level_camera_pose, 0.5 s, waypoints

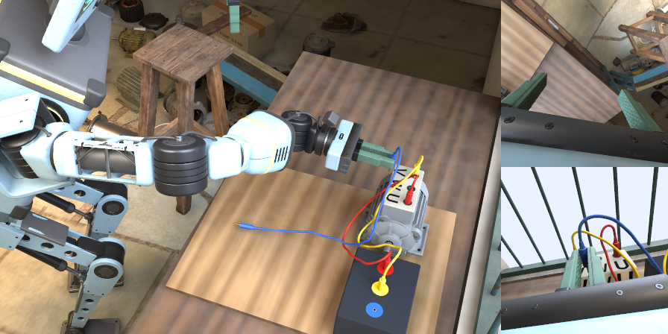R 285 883 880, 93 5 -36, -36 0 -93, 11. L -44 751 1229, 0 100 0, -10 0 99, 110. Base. Camera 1096, 0 72 70, 100 0 0
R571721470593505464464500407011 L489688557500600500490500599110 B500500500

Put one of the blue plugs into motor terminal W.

R581722462593501464464499407000
